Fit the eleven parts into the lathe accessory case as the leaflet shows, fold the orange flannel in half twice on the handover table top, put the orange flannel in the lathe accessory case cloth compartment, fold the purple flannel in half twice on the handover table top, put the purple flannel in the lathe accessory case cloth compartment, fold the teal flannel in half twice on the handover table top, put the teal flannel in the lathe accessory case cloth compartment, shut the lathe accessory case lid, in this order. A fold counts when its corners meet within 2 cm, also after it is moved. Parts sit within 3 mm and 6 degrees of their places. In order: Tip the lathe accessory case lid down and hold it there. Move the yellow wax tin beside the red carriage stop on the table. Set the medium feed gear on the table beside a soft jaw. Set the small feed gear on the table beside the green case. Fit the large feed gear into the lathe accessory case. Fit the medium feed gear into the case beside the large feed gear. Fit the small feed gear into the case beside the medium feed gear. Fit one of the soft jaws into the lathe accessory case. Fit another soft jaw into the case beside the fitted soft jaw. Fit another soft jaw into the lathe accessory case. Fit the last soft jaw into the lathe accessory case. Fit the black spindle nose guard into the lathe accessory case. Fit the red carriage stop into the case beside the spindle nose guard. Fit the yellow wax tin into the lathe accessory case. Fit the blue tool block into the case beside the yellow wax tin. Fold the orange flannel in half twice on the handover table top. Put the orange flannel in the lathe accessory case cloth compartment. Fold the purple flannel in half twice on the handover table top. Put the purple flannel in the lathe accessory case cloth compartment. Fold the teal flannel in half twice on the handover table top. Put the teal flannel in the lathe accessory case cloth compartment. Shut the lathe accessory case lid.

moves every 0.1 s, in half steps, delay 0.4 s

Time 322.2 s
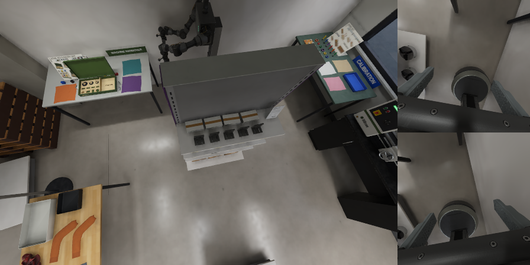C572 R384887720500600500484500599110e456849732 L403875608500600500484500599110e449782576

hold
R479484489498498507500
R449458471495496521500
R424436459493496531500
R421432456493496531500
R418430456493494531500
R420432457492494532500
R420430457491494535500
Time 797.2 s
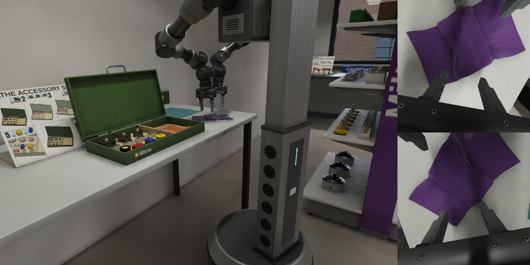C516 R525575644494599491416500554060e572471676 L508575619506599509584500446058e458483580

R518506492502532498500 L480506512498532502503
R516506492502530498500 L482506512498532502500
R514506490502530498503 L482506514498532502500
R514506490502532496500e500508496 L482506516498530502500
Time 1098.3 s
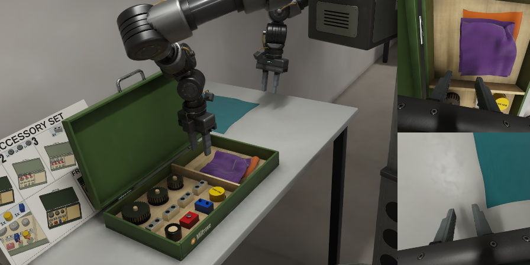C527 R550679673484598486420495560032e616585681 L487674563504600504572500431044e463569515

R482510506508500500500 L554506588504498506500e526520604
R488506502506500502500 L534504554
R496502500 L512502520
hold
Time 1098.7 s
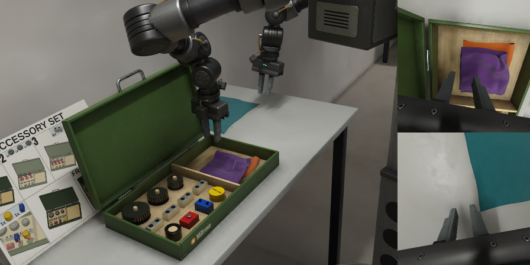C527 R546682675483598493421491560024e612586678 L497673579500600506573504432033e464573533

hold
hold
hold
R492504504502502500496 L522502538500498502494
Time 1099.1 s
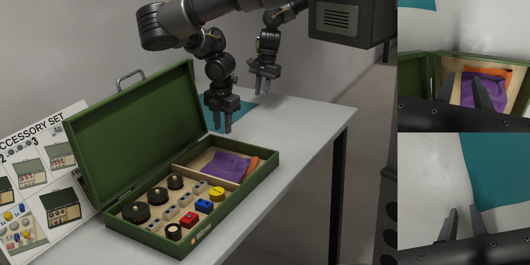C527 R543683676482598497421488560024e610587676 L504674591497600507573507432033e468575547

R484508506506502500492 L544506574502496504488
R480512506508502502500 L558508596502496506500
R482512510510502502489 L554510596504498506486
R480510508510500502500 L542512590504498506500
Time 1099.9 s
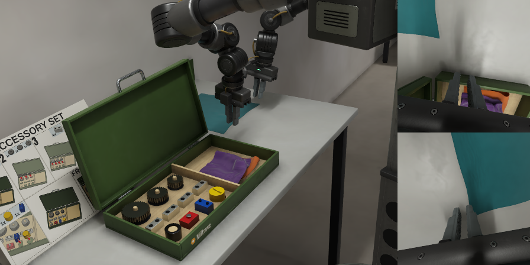C527 R540685677482598502422484561012e606588674 L513675608494599509575510434015e476580565

R480510506508502502493 L456540572506496510494
R484512506510502502500 L448542570506496510500
R484514504510502502500 L448542566506496510500
R490516504 L458536552506496508500
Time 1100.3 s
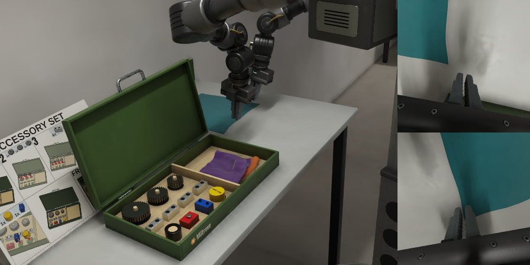C527 R535687679480598509423479560008e602589670 L515680625489599511576516436005e486582577

R492518502 L470530536504498506500
R498520502 L484526518
R498522498 L494522506502500502500
R500524498 L498520500e510508504
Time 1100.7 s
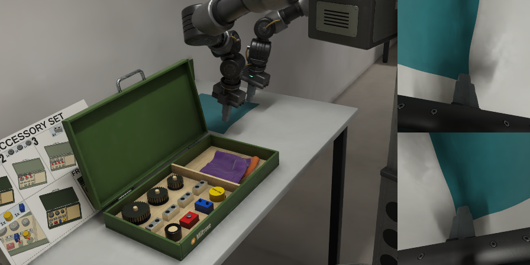C527 R532690680479597515424474559000e599590666 L506689639482597514576522439000e495586584

R500522500 L500520498
R500512500 L500512500
hold
R500502500
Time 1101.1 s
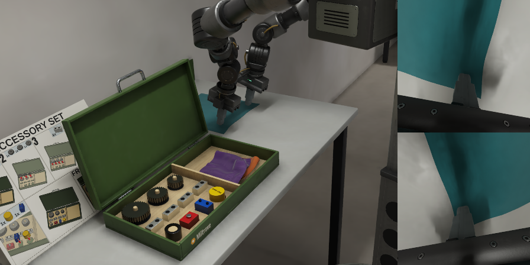C527 R530694680479597516424474559000e596593661 L502694644480597516576526441000e500590586

hold
hold
R512502492500502498500 L508504492498502498500
R522502482498504498500 L516504484498504498500
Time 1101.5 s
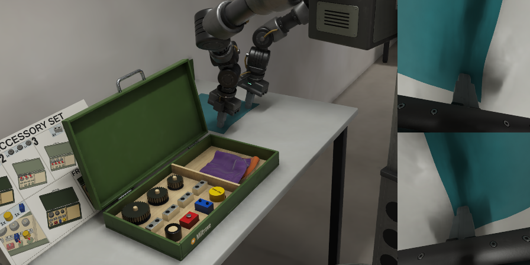C527 R530697680479596516424474559000e595594659 L502697644479597516576526441000e501591587

R530502474498506498500e530500530 L522504476498506498500
R534502468498508498500e528500526 L524504474498508498500
R540504458498512496500 L526504470496512496500
R544504450496516496500 L526504466496516496500
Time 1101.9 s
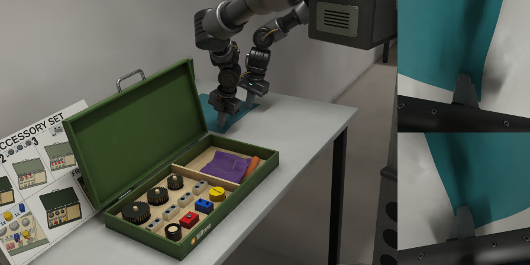C527 R531697680480597516424474560000e595594659 L502697644480597516576526440000e501591587

R548504442496518496500 L526504462496520496500
R550504440496520496500 L526504462496522496500
R552504438496522496500 L526504462496522496500
R550504438494522496500 L528504464496522496500
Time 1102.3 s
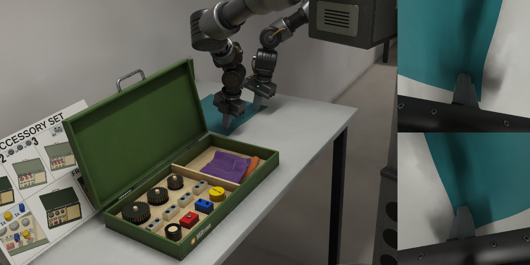C527 R539697672482597516428476566000e602595665 L507697638483597516572523435000e498590584

R548504440494524496500 L524504466494522496500
R544504438494524496500e516524492 L522504468494524496500
R540504440494524496500e512524488 L518504470494526496500e492492498
R538504442494524496500e510524484 L518504472494526498500
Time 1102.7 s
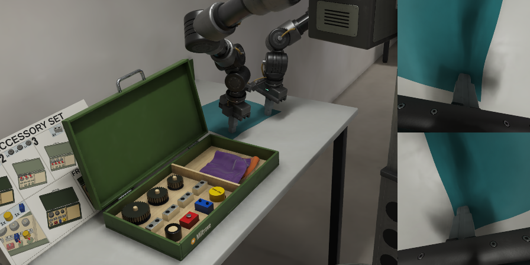C527 R549697660487598516438479576000e609599667 L513697631487598516562521424000e494590580

R538504440494526496500e512526482 L518504474494526498500
R538504438494526496500 L522504474494526496500
R538504438494526496500 L520504476494526496500
R536504440494526498500 L522504476494526498500
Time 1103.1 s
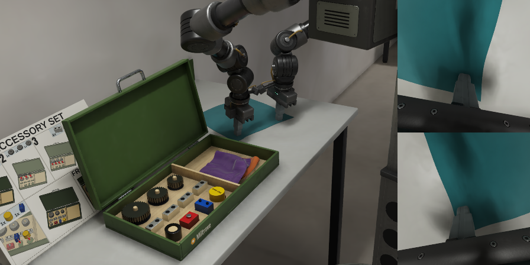C527 R557697648491599514451483586000e613603666 L517697626492599514549517414000e491589579

R534504440494526498500e506522478 L522504476492524498500
R534504438494526498500e494510484 L524504476492524498500
R532504440494524498500e486502488 L522504478494524498500
R530504444494522498500e486500490 L522504478494524498500
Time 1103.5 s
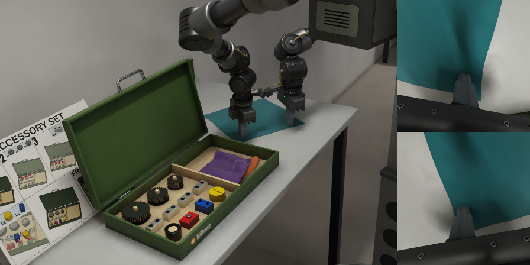C527 R565697636496599511467488594000e615609662 L521697621496599512533513406000e490587579

R524504454496518498500e486498492 L518504482496520500500
R518504464496514498500e484494494 L516504486496516500500
R512504478498510498500e486492500 L512504492
R508504488e490492502 L508504496498504500500
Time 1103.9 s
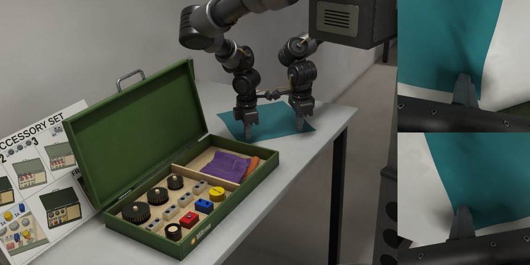C527 R570697625498600509482491598000e615611659 L525697617498600509519509402000e491587580

Re494496502
hold
hold
hold
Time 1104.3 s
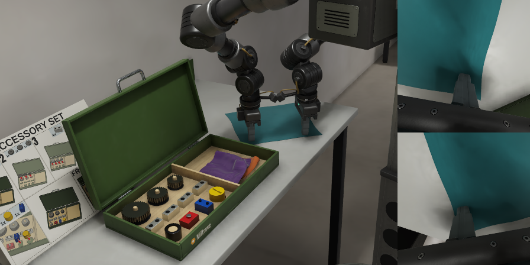C527 R574697618499600507493493599000e612610658 L528697615499600506508506401000e492586581

R500488500498500500510e492484510 L500486498498500500510
R500472500496500500508e480468520 L500470498498500498508
R498460506496498500500e474454528 L498460500498498498500
R500464512496494500510e478454528 L500464498496494500500
R500470524498484500500e484450534 L498470496496484500503
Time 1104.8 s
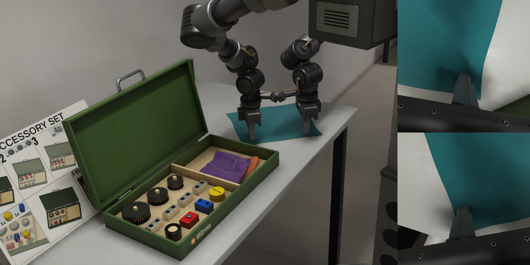C527 R575697617499600506493494600000e611610658 L528697614499600506507506400000e492586581

R502480538498474498505e490448536 L498480494496474500507
R500486548498466498500e502454538 L498486492498466500500
R496488552498464500504e512462536 L498490492498464500504
R494490554498462500500 L500490490498462500500
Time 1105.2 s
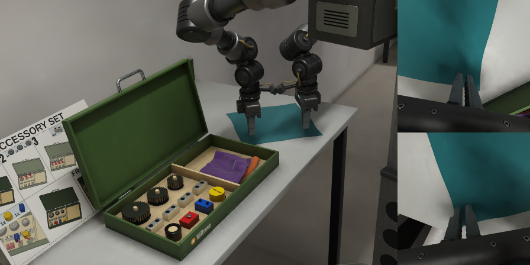C527 R574690619499600504490496599010e607602663 L528690614500600504510504401006e490582582

R492490556498462500503 L504488492498462500504
R490490558498462498500 L508490490498462500500
R488490558498462498504 L508490490500462498503
R484488558500462500500 L512492490500462498500
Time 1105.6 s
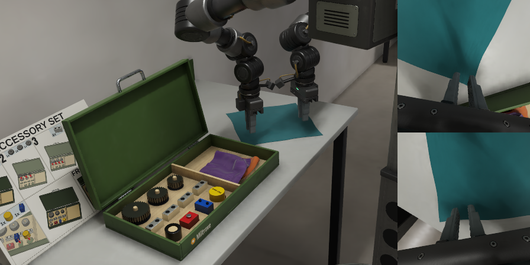C527 R574687629499600502467497594018e607593671 L527687612499600502533502406017e489581581

R482490556500462500504 L512492490498462500504
R478490552500460500500 L518492494498462500500e506504504
R476492554500462498500 L520492494498462500503e506504504
R474498552500462498500 L522496494498462500500e508508504
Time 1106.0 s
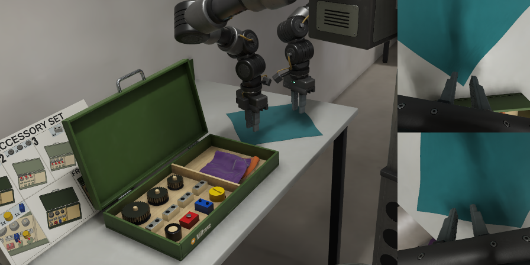C527 R572685641499600501442499582025e610586677 L529684611500600501558501418024e488583579

R472502552500462498505 L522502494498462500500e512516504
R470506548502462500500 L526506498500462500500e514516506
R466504546502462500500 L528508500500462500505e518518508
R466506544502462500500 L530506502498462500500e522520510
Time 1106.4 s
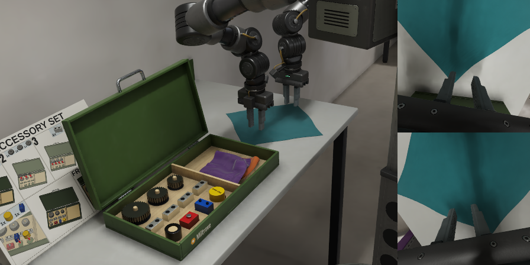C527 R567683652500600500423500563029e610580680 L532683609499600500578500437031e488584579

R464506544502462500505 L532508502498462500503
R464508540502462500500 L534506506498462500500
R460508540502460500503 L536508508498462500500
R458508536502460500500 L536508510498462502500
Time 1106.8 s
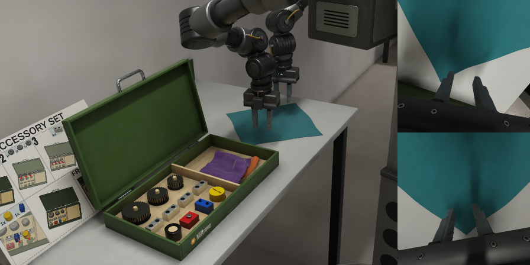C527 R561684662500600501408500540034e606577679 L538684609500600499592500460036e491587580

R458506534502462500500 L536508512498462502505
R458506530502462500500 L538506514498462500500
R460506526502464500500 L538506516500464500500
R474504516502478500500 L524504510500478500500
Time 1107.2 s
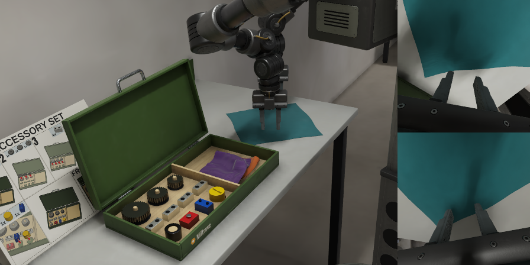C527 R553686670500600502401500513042e600576675 L545686610500600497599500486039e497592582

R488502506502492502503
L500498502
L502500502500500500500
R502498500500500500500
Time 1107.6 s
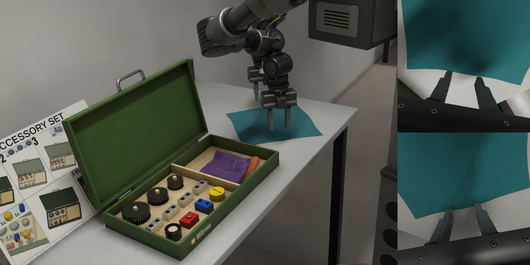C527 R545687676500600503401500487042e592577668 L552687613500600497599500512044e504596585

hold
hold
hold
R498512500498498500500e498520488 L500510498502498500500
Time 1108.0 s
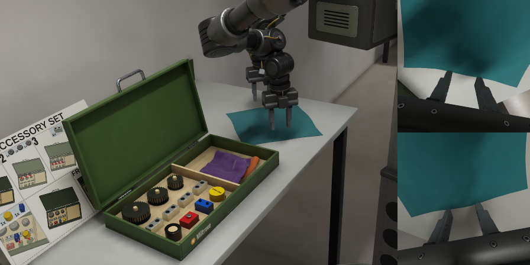C527 R544687676499600504401500486045e591577667 L553687613500600496599500514044e505596586

R494522500e494532478 L500522498
R494530498498498498500e490538466 L500528498504498500500
R492528498498496500500e488536466 L500528500504498500500
R494526496496496500500e488532464 L498524500504496500500
R494524498e486528462 L500524500
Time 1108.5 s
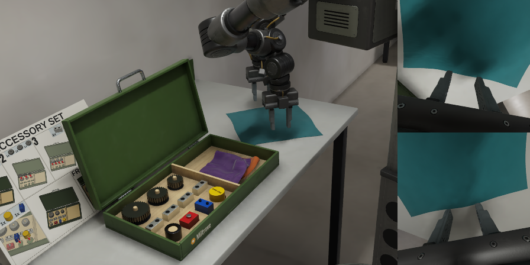C527 R544688676499600503401500486045e591578666 L553688613500600497599500514044e505597585

R496520498 L500522498502498502500
R498516500500498500500 L502516500
R500512500 L500512500
R500510500 L500510500
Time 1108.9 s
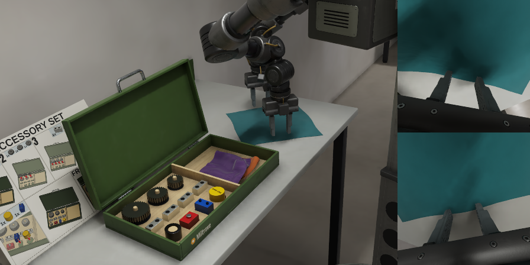C527 R543693676500600501401500483045e589585659 L553693613501600499599500516044e506600583

R500506500
R500506500 L500506500
hold
L500506500
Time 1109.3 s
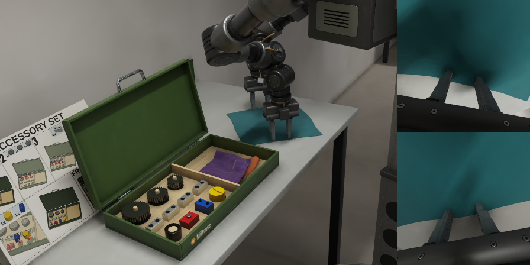C527 R542697676500600500402500482045e587589653 L553697613500600500599500517044e507602582

R500506500500500500494 L500506500500500500495
hold
hold
hold
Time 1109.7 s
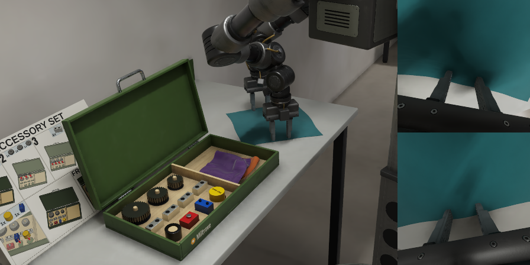C527 R542697676500600500402500482045e587590652 L553697613500600500599500517044e507602582

R500506500498500500496 L498506500498500500496
hold
hold
R500506500500500500496 L498506500500500500495
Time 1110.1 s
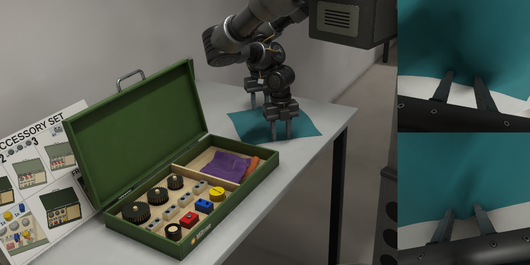C527 R542697676500600501402500482039e587590652 L553697613500600501599500517039e507602582

hold
hold
hold
R502506500500500500496 L500506498500500500496
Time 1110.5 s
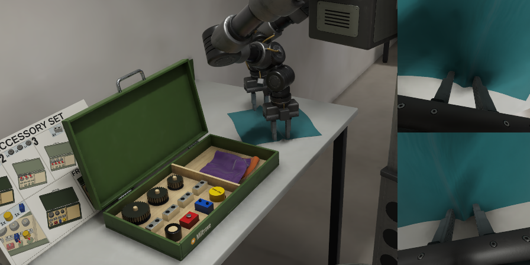C527 R542697676500600500402500482035e587591651 L553697613500600500599500517035e507602582

hold
hold
hold
R500506500500500500495 L498506498498500500496
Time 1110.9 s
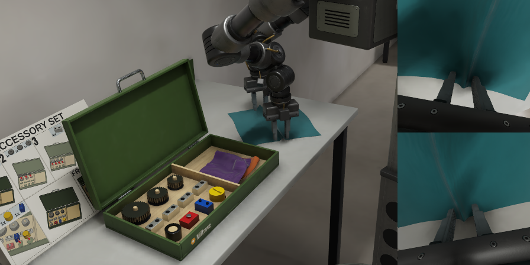C527 R542697676500600500402500482028e586591651 L553697613500600500599500517027e507602582

hold
hold
hold
R500506500500500500497 L498506500500500500496
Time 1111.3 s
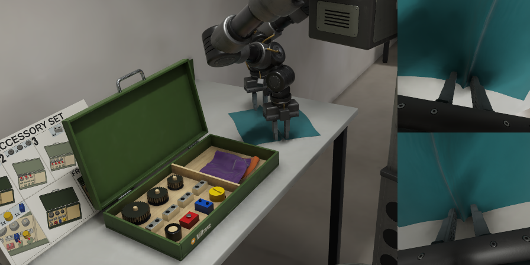C527 R542697676500600500402500482023e587590652 L553697613500600500599500517023e507602582

R502506500500500500497
R502506500
hold
hold
R500506500498500500495 L500506500500500500495
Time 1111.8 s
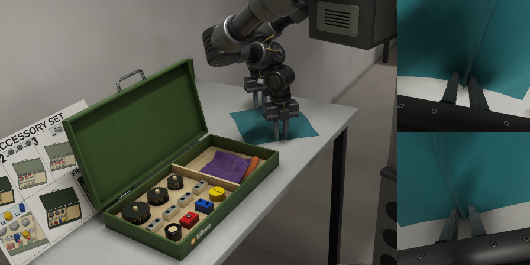C527 R542697676500600500402500482020e586590651 L553697613500600500599500517019e507602582

hold
R500506500500500500496 L500506498500500500496
hold
R502506500
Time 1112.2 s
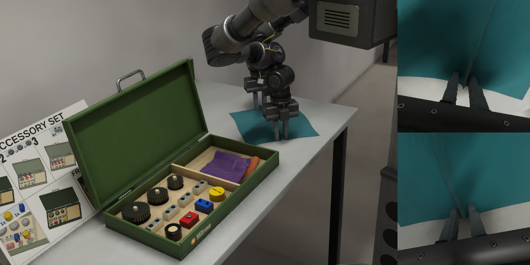C527 R542697676500600501402500482020e587590652 L553697613500600500599500517019e507602582

R502506500500500500497 L498506498498500500497
hold
hold
hold
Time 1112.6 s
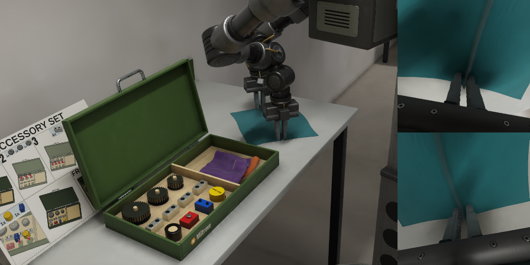C527 R542697676500600500402500482012e586590651 L553697613500600501599500517011e507602582

R500506500500500500497 L498506500500500500497
hold
R500506500500500500504 L498506498500500500504
hold
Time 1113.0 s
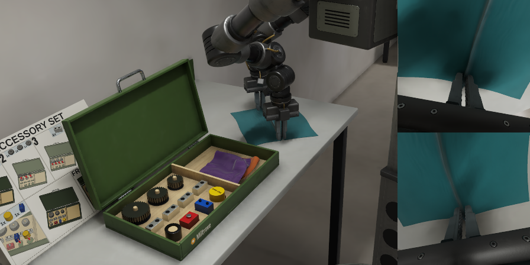C527 R542697676500600500402500482008e587590651 L553697613500600500599500517008e507602582

R500506500498500500495 L498506500498500500495
hold
hold
hold
hold
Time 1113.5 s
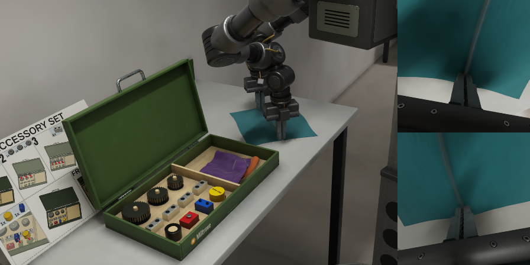C527 R542697676500600501402500482004e587590652 L553697613500600501599500517003e507602582

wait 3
R502494500 L498494498
R500480498 L498480498e490486506
R498468500500502500500 L498468502
R500462500 L496462500
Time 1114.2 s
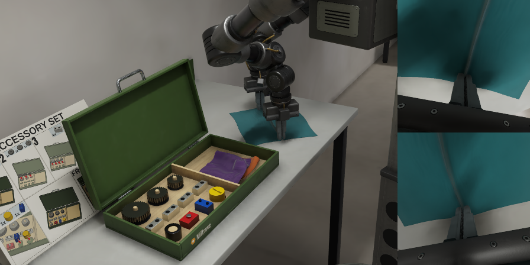C527 R542697676500600500402500482003e587591651 L553697613500600500599500517002e507602582

R500456500500502500500 L492458498500502502500
R496452498500502502500 L488454496
R492450498500504502500 L484452498500504502500e480458516
R492450500498506502500 L482450498500504502500e478444524
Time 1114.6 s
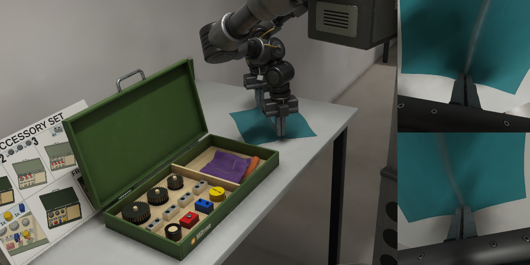C527 R542693676500600500401500483003e588586657 L552693613500600500599500517002e505600583

R492450500498506502500 L482450498498506502500e480436528
R494450500500504502500 L480448496498506502500e482436526
R492450498500504502500 L478450498498506502500e482434522
R490454498500508502500 L476456496500506502500e482438516
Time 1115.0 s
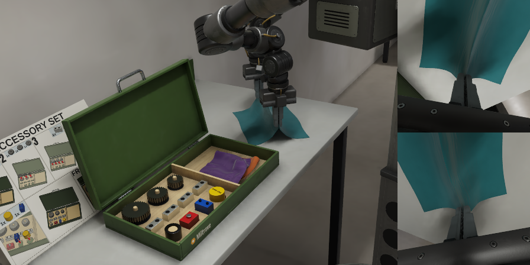C527 R541683675498600500401498485003e591578666 L550683613499600500599501515002e502594585

R488464496500510504500 L468464494500510504500e480450506
R486474496500512504500 L460472494500512504500e476466494
R486480496498514502500 L454480494498514504500e472470488
R484482496498516502500 L450484496498516504500e468474482
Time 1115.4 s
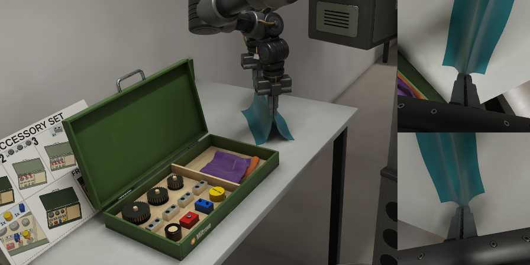C527 R539673675497600500401497489003e593571671 L545673612497600500599503511002e498581590

R484484496500516504500 L450484496500516504500e470476480
R484484496500516504500 L450484496500516504500
R484482496500516504500 L450482496500516504500
R486484494500516504500 L452484496500516504500
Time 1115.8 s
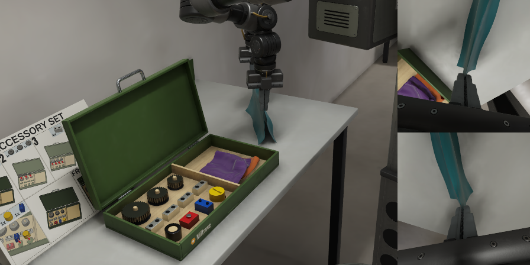C527 R536667675495600500400495498003e593567672 L537667611494600500600506502002e493572589

R486488494502514504500 L456488498500514504500
R490492494502512504500 L462494498500512504500
R494504494500508502500 L474504498500508502500
R502514496500506502500 L488514498500506502500
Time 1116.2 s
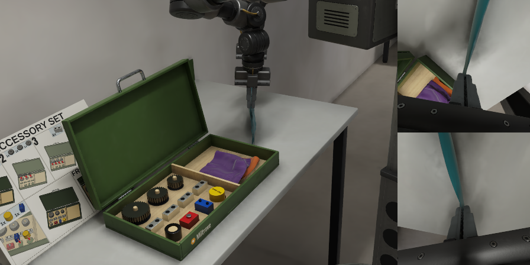C527 R533664674492600500401492509003e593566672 L527664611492600501599508491002e487567585

R508524498 L502522498
R512524500 L512524498
R518520498 L518520498
R522514496500500502500 L522514496
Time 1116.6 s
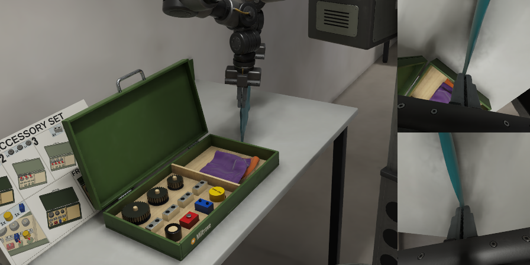C527 R531664672490599502402490516003e593566672 L520663610490599502598510483002e482565581

R524510494 L528510494500500502500
R528508494 L530508494
R530508494500500502500 L528508496502500502500
R530510496 L528508496
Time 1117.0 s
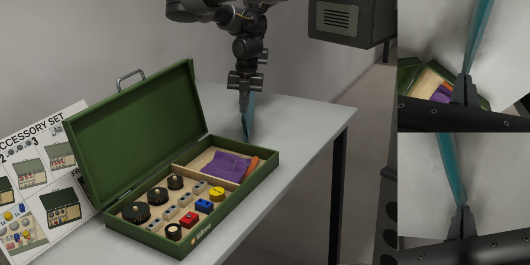C527 R534668672489599502402489517003e594569673 L522668610489599502598511483002e484568582

R528512494500500502500 L528510494500500502500
R528512494500500502500 L528512494500500504500e528510524
R528514494 L528514494
R528514496500500504500 L528514496500500504500
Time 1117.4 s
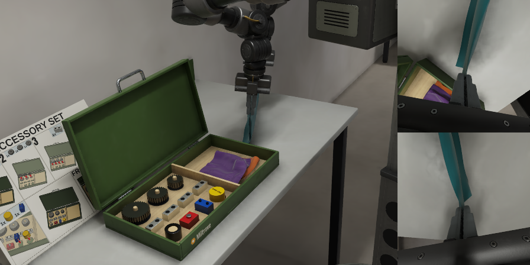C527 R539669671488599502402488517003e600570677 L527669609488599502598512483002e488571585

R528516496 L528516496
R526518496500500504500 L526518496500500504500
R524520496500500504500 L524520494
R524522496502500504500 L522522494502500504500
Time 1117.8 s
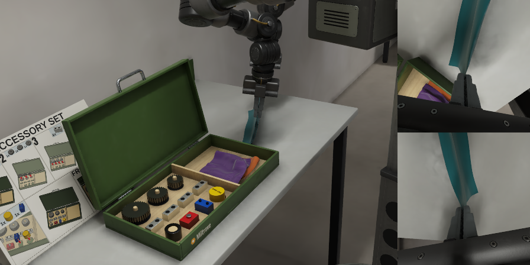C527 R545672670487599502402486517003e605572680 L534672608486599502598514483002e492574589

R522524496502502504500 L524524494502502504500
R522524496500502504500 L524524496502502504500
R522526496500500504500 L522526496500500504500
R522526496502500504500 L522526496500500504500
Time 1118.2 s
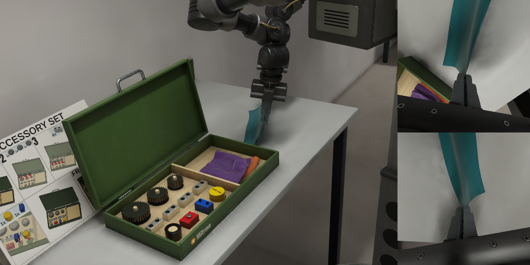C527 R550676669484599503403483517003e611575683 L539676607484599502597516483002e498578592

R522526494502500506500 L522524496500500504500
R522524496e524510506 L522524496502500504500
R522524498500500504500 L522524496502500506500
R520524496500500504500 L522524496
